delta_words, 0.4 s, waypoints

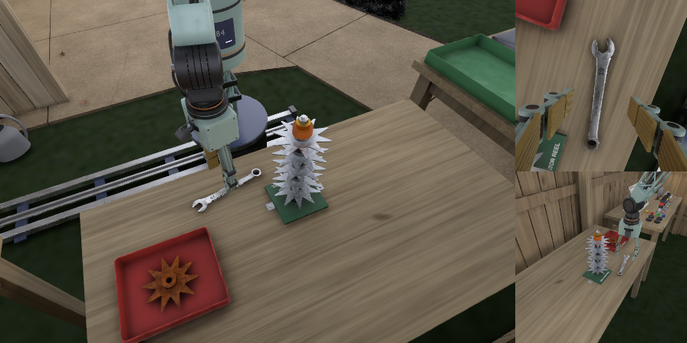R -131 655 513, -2 100 0, -55 -1 83, 89. Camera 741, -3 79 62, 100 4 0

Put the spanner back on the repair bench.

R left 5 up 84 away 42 tipaway 1 open 1
